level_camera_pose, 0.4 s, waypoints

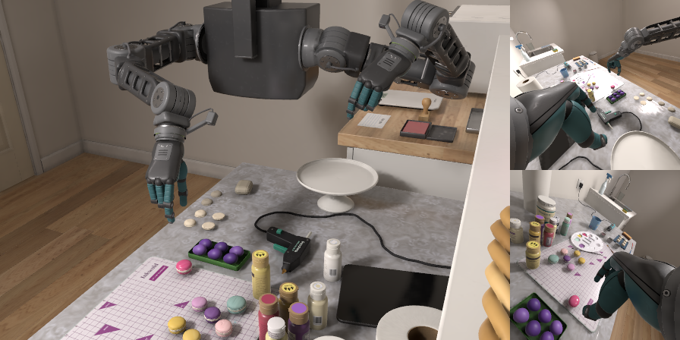R -177 485 852, 6 100 -2, -22 -1 -97, 35, tips 15 12 124, 15 80 125, 6 44 74, -10 40 66. L 215 334 997, -27 94 23, 65 0 76, 32, tips 15 -14 124, 16 -79 125, 6 -43 73, -10 -40 65. Base. Camera 637, -1 43 90, 100 3 0
R456621463506600498478499403035t500500500i500500500m500500500r500500500 L554584499473594523565500576032t500500500i500500500m500500500r500500500 B500500500

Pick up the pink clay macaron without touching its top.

R455642459509600497484499401032t499501500i499500500r500499500 L546585498456574551583510556032t499500500i499500500
